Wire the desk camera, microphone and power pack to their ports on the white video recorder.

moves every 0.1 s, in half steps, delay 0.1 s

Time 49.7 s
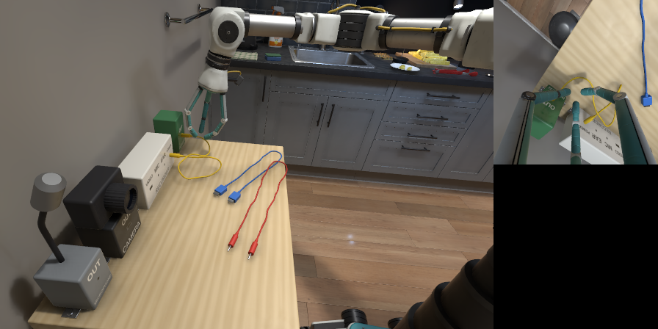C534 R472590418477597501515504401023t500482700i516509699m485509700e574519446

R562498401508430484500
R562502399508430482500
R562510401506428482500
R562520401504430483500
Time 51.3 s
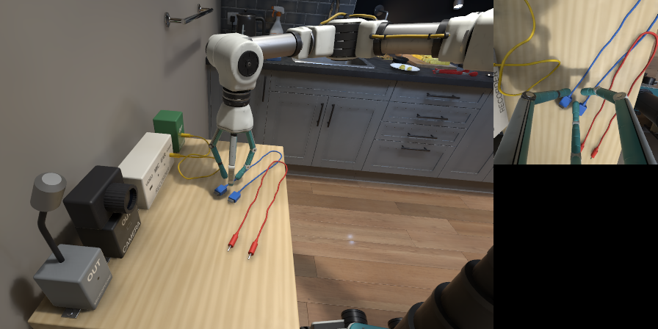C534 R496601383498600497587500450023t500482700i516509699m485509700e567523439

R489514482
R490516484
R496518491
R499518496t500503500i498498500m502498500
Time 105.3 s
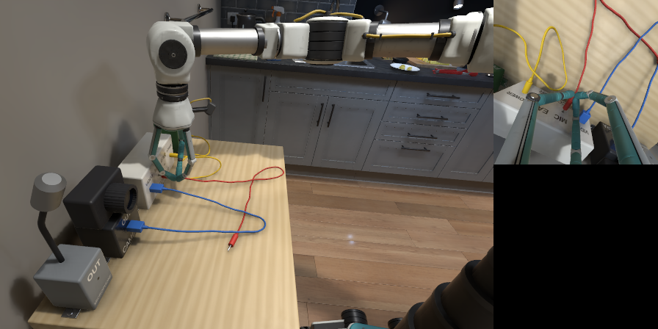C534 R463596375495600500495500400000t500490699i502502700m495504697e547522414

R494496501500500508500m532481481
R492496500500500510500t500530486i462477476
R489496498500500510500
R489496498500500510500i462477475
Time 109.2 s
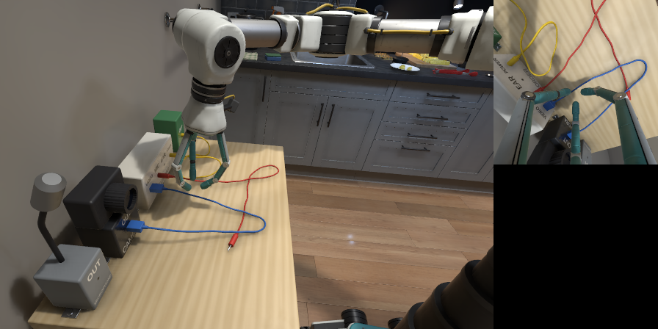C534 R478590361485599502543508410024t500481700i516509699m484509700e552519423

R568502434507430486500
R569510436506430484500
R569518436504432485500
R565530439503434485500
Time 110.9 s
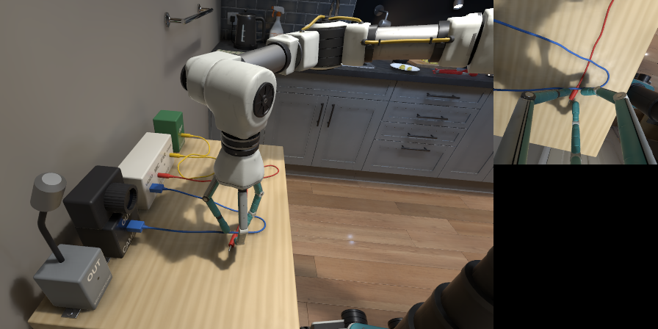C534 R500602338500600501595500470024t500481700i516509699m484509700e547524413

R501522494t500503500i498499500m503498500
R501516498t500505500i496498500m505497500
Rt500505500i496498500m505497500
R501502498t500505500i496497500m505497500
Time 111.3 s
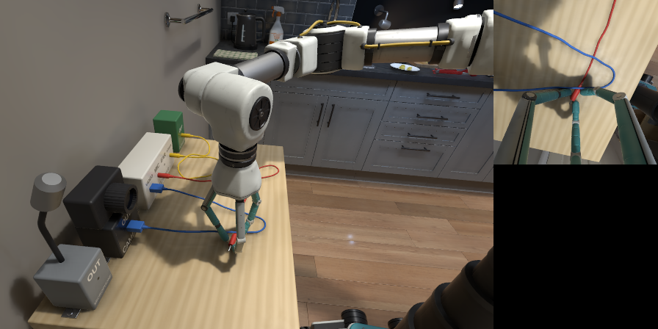C534 R499606337500600501595500470019t500484700i514508699m486508700e546526412

Rt500501500i496497500m500499500
Rt500504498i496497498m505497498
Rt500510496i490494495m511493495
Rt500515495i485491493m517490493
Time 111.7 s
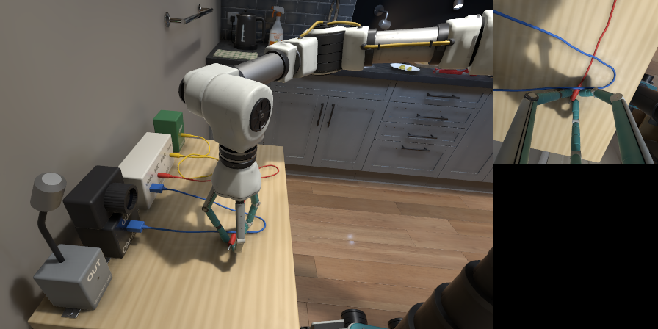C534 R499606337500600501595500470015t500486700i511507700m488507700e546526412

Rt500515495i487490495m517489493
Ri490491495
R501498496
R497498486
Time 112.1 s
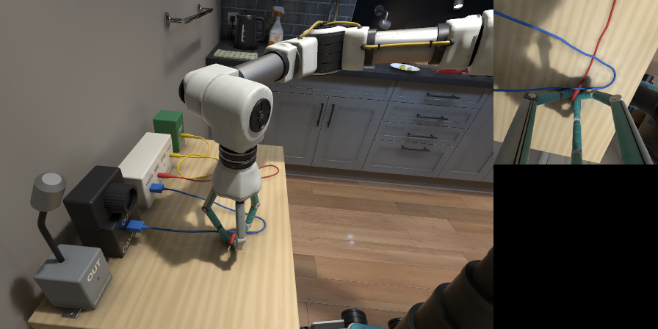C534 R499606337500600501595500470006t500487699i505506697m495506698e546526411

R492498475
R489498462
R484498452
R485498446
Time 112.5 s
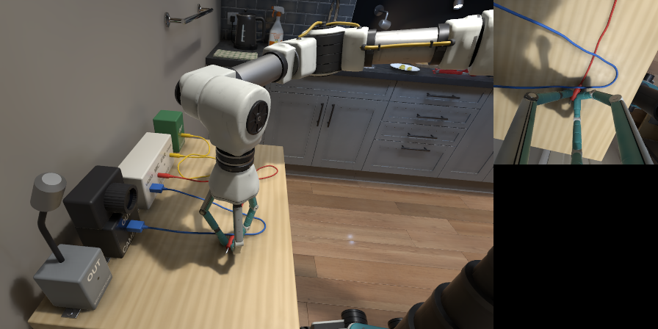C534 R498606334500600501595500470006t500487699i505506697m495506698e545526409

R483498447
R487498454
R489498462
R493498473
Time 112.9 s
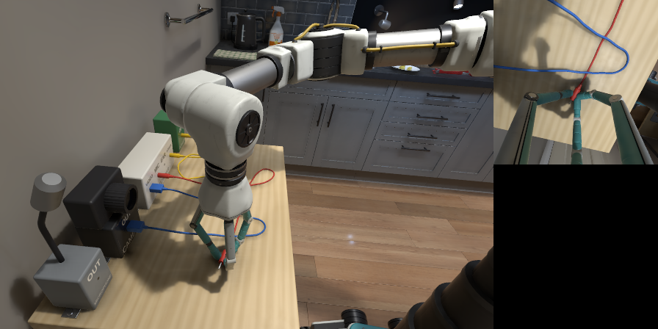C534 R495606326501600501595500470006t500487699i505506697m495506698e542527400

R496498484
hold
hold
hold
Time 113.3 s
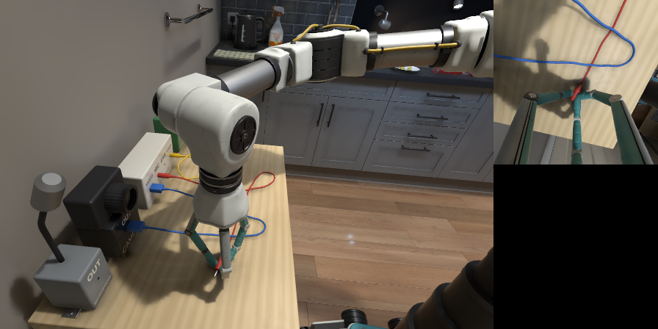C534 R494606323500600501595500470006t500487699i504506697m495506698e541527397

hold
Rt500509497i495494498m506493497
Rt500502499i504499501m497498500
Rt500497500i509502502m491502501
Rt500496500i510502502m490502502
Ri510502502m490502502
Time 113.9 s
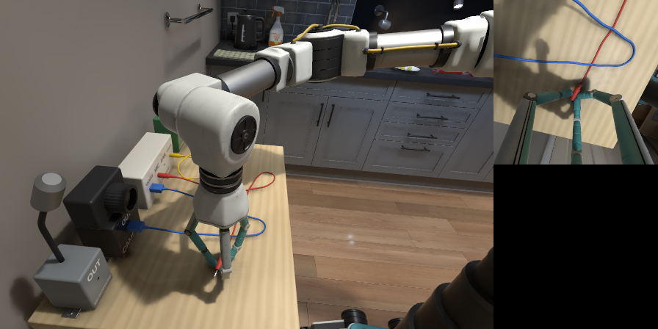C534 R494606323500600501595500470011t500485699i508507698m493507698e541527397

Ri505501501m496501501
R503498505500496500500i500501500m500501500
R507496511500492500500m501500500
R509496518500488500500i498500500
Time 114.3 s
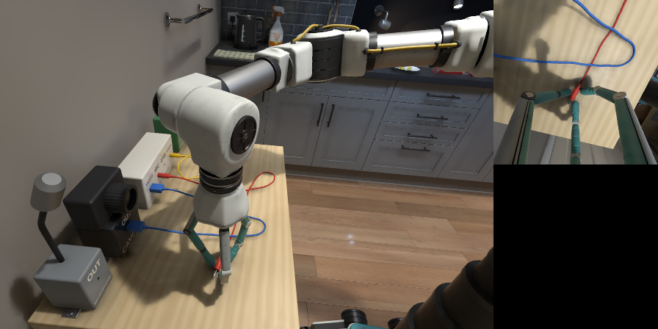C534 R494606323500600501596500471023t500483699i516509699m484509700e541527398

R509496520500488500500
R509498520500488500500
R508498517500490500500
R507498511
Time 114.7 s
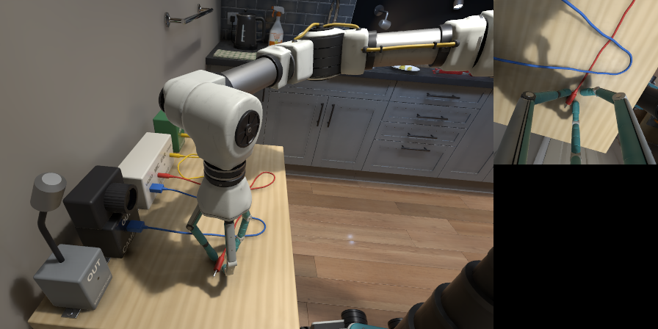C534 R495606326500600501597500477022t500483699i515509699m485509700e542526401

R504498507502496500500
hold
hold
hold
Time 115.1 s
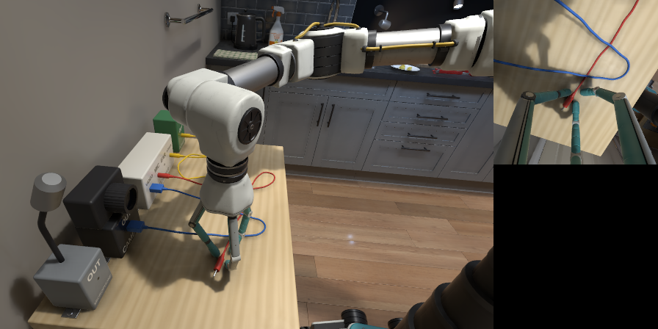C534 R496606328500600501598500480022t500483699i514509699m485509700e543526403

R500498502500492500500
R497498505500484500500
R497502505500484500500
R499504502
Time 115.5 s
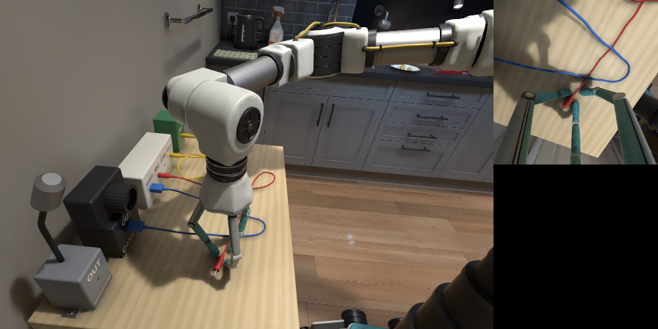C534 R496606329501600501599500486022t500483699i514509699m485509700e543526403

R501504498
R501504498
hold
Rt500504500i496497500m504498500
hold
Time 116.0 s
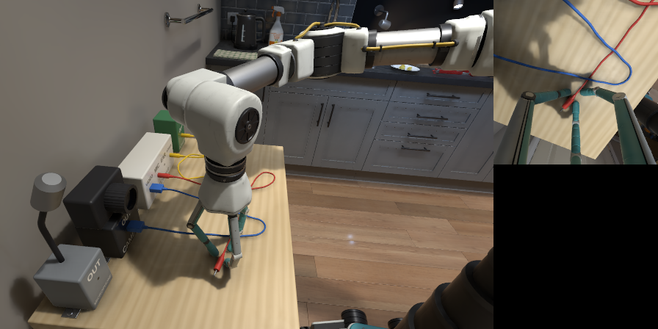C534 R495606329501600501599500489021t500483699i515509699m485509699e543526403

Rt500504500
Rt500504500i496498500m504498500
Rt500504500i496498500m503498500
Rt500504500i496498500m504498500
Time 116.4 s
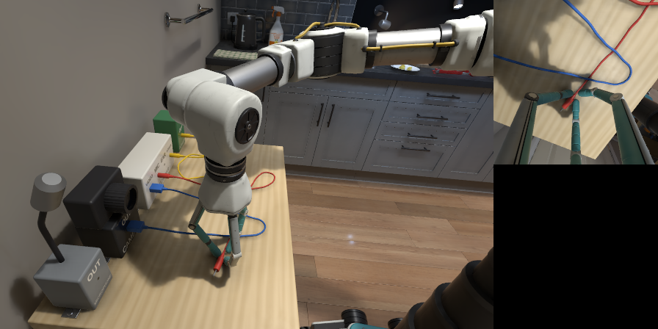C534 R495606329501600501599500489012t500488699i510506699m489507699e543526403

Rt500499500i496497500m499500500
Ri495497500
hold
Ri495497500
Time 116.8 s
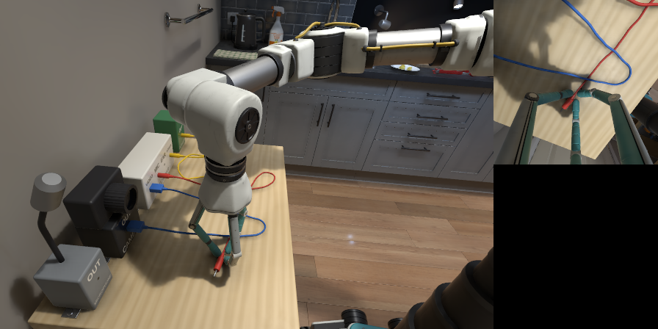C534 R495606329501600501599500488011t500487700i508505700m489507699e543526403

Ri495497500
Ri495497500
Ri495497500
Ri495497500
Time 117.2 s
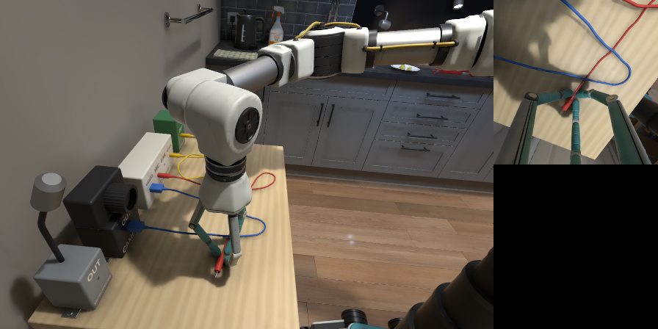C534 R495606329501600501599500488009t500487700i505503700m488507699e543526403

Ri495497500
Ri498498499
Rt500507498i491495496m508495497
Rt500513495i484491492m516491494
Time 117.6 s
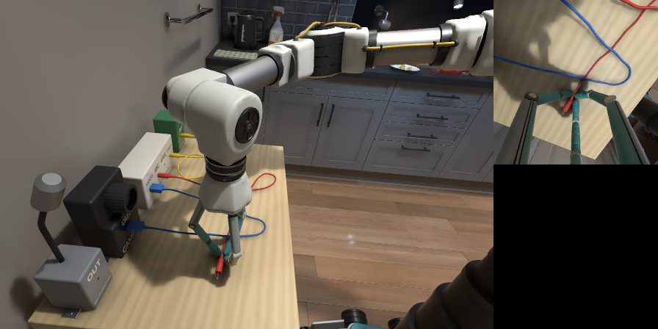C534 R495606329501600501599500488007t500487699i503502700m489507699e543526403

Rt500517493i480488489m519489491
hold
Rt500515494m515491493
R503504497
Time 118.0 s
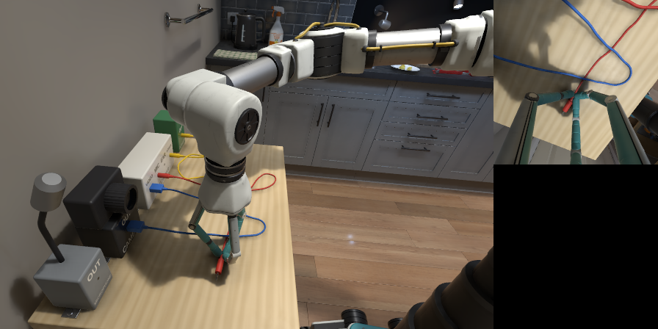C534 R495606329500600501599500488000t500490698i502502699m495504697e543526403

hold
hold
Ri480488490
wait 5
R501502498
R501500498
R501496498
R501492498
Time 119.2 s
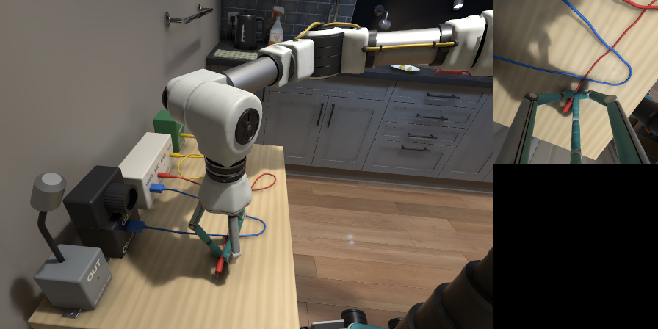C534 R495606329500600501599500488000t500489698i502502699m495503697e543526403

R503486497t500513496i483490492m512493495
R503480497t500508498i489493495m506496498
R503478497t500506499i491494497m504497499
R501480498t500506498i491494496
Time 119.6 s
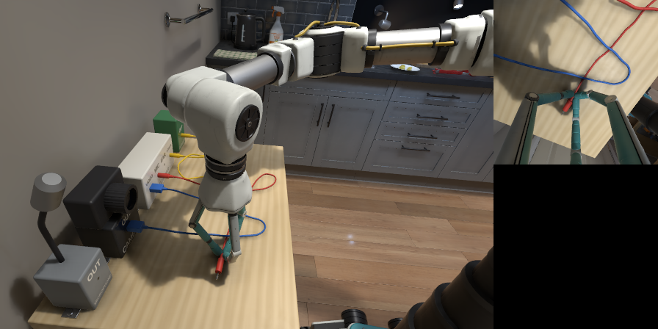C534 R495605329500600501599500488001t500489699i502502699m494504697e543525403

R501484498t500507498i490494496
hold
hold
hold
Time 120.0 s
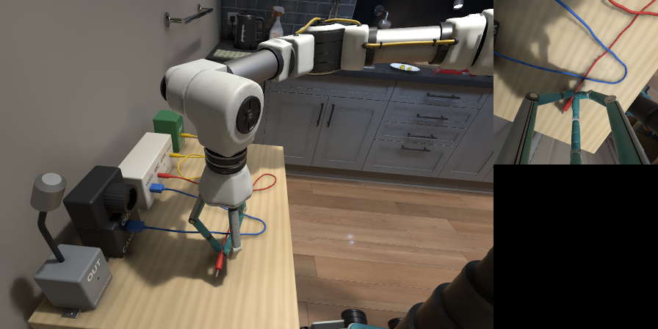C534 R495602329500600501599500488001t500489699i502502699m494504698e542524403

hold
R496496491500510502500
R492494483499520502500
R483492471499534502500
R477490464499544502500
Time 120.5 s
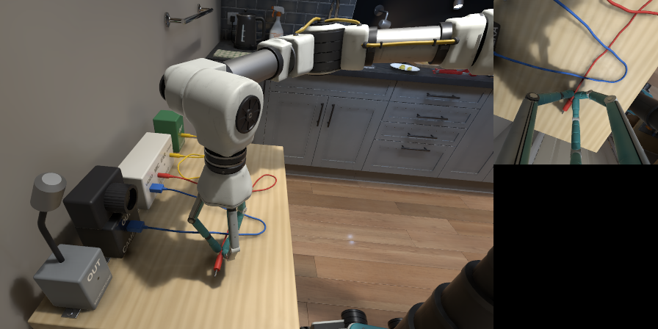C534 R495602328500600501599500484001t500489699i502502699m494504698e542524403

R474488459499552502500
R473488457499556504500
R471488458499556504500
R472488460499556504500
